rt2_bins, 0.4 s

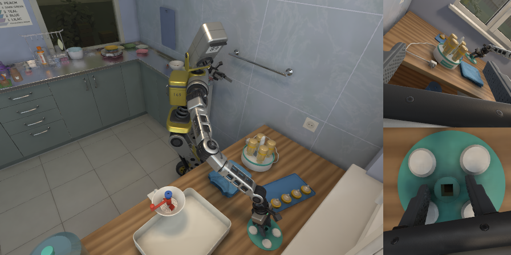R 417 -681 30, 34 -25 -91, -60 -80 0, 50. L 251 307 305, 62 -78 -7, -70 -60 40, 110. Base. Camera 74 -1165 988, -4 78 -62, 100 7 3

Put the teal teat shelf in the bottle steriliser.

0 128 127 125 128 128 128 139 128 128 128 128 128 128 0 128 128 128
